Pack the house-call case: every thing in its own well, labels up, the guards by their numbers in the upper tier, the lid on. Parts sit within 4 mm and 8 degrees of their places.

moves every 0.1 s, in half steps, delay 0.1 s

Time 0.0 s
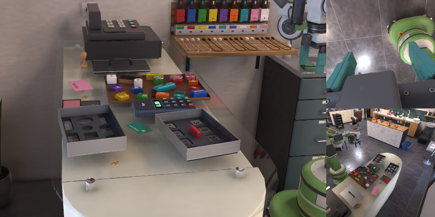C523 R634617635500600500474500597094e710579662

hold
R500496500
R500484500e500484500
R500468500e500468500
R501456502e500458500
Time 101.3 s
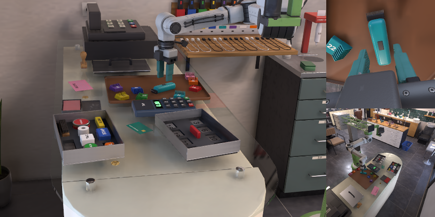C523 R505651692500600500435500576045e590578695

R499522498
R499532498
R500536500
R501530502
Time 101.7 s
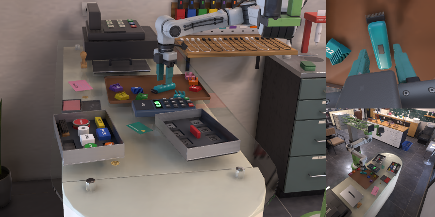C523 R505655692500600500435500576045e589581695

R500520500500500500482
R500510500
hold
hold
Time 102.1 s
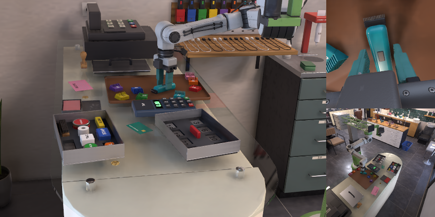C523 R505660692500600500435500576045e589584694

hold
hold
hold
hold
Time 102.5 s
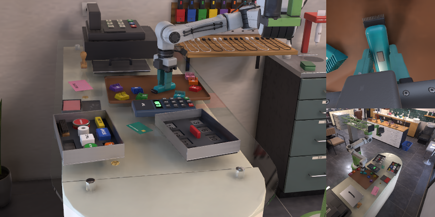C523 R505660692500600500435500576032e589584694

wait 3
R500482500e499482503
R498462496
R491440482500506500500
R480432461500516500500
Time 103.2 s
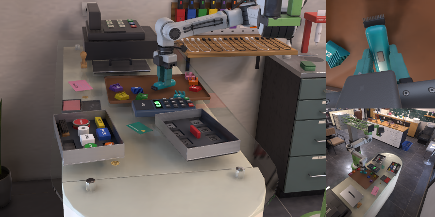C523 R504655692500600500436500577032e589581695

R462442425500530500500
R446462393500542500500e436490496
R438480377500548500500e415498491
R437492375500550500500e407510484
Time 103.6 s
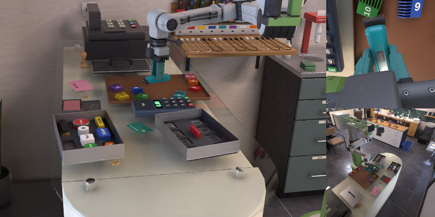C523 R495644674500600500456499590032e581577695

R437498375498550501500e401518476
R437500375498550501500e400518470
R438500377498550501500e395516461
R438498377500552500500
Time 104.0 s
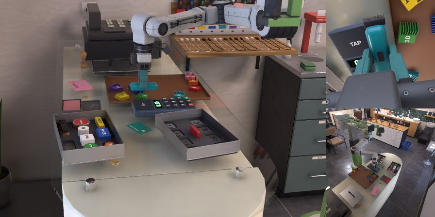C523 R482644648500600500491500600032e560580690

R438498377500552500500
R437500375498550501500
R437500375498550501500e402510428
R438498377500550500500
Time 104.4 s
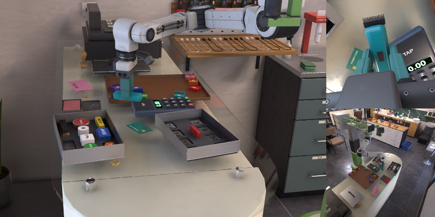C523 R469644621500600500528500596032e538583678

R438498377500550500500
R437498375498550501500
R437498375499550503500e421502396
R436498377501550502500e426494387
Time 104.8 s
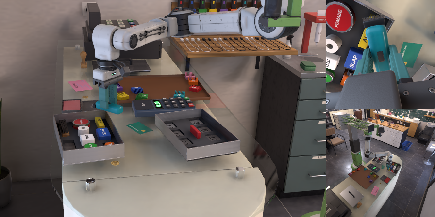C523 R456644595501600500560500580032e518585659

R436498377501550502500e436496382
R436498377499550503500e444498374
R436498377499550503500e453496365
R439500383500548500500e462490358
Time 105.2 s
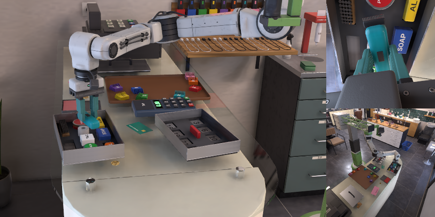C523 R442644568500600500585500553032e504585634

R453514411500536500500
R470526445499522503500
R485530479499512503500
R493526495
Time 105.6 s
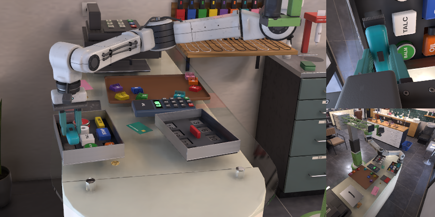C523 R434648552501600500595499532032e499585609

R498516501
hold
R501498502
hold
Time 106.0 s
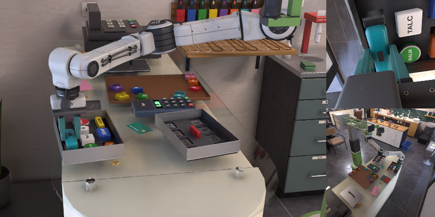C523 R434651551500600500595500531032e499587607

hold
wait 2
R501498502
hold
hold
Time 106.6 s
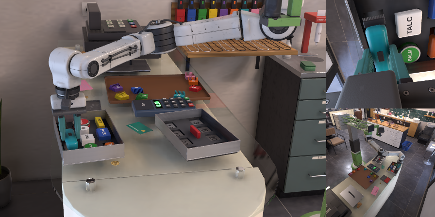C523 R434651552500600500595500531032e499587608

hold
R501506502
R501514502
R500522500
R499524498
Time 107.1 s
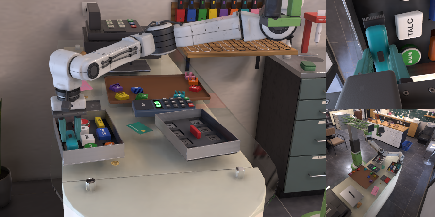C523 R434653552500600500595500531032e499588608

R498524501
R498520501
R500514500
R500510500501500502510
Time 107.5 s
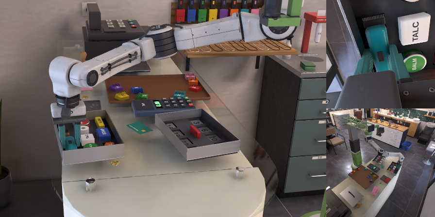C523 R433658552500600500595500531032e500590606

hold
R500502500500500500500
hold
R497500499
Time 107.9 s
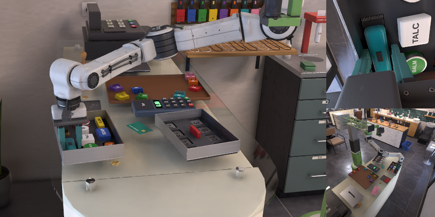C523 R434659552500600500595500531041e500591606

R500500500500500500493
hold
hold
hold
hold
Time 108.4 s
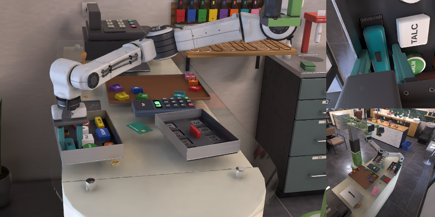C523 R434659552500600500595500531040e500591606

hold
hold
R502482499
R502462499e495474507
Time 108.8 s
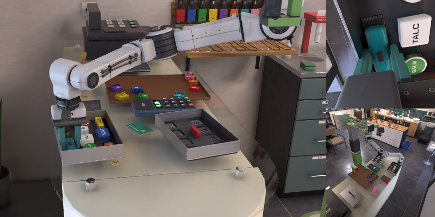C523 R433659552500600500595500531034e500591606

R501442502
R500434504500500500514
R503446519500496500500
R506468544500492500500
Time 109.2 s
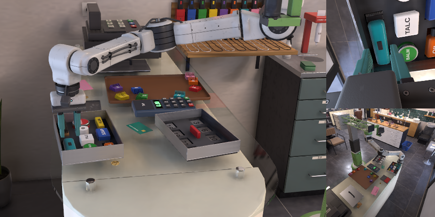C523 R433647552500600500595500531034e499585608

R511486589499488498500e512496586
R513496625499482498500e523500614
R515498642500478500500e530502619
R516500644500478500500e539504613
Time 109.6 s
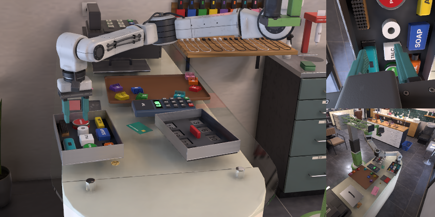C523 R436645573500600500591500541048e501584625

R516500644500478500500e544500606
R517500646500478500500e546496598
R516498644502478499500e550498587
R515498638502480499500e548500574
